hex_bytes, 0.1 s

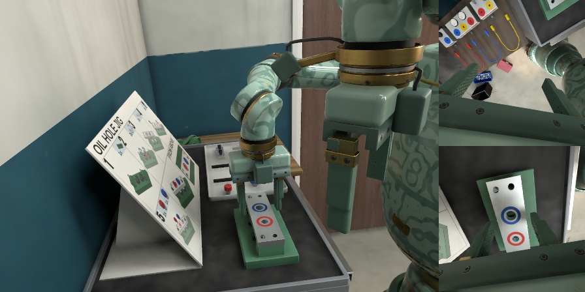R 53 359 526, 0 100 1, 99 0 12, 62. L 138 184 285, -1 100 0, 65 0 76, 110. Base. Camera 1388, -3 39 92, 100 9 0

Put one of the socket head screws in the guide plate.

8FA7FA7C88027FF74A706800800800800800800000800800800
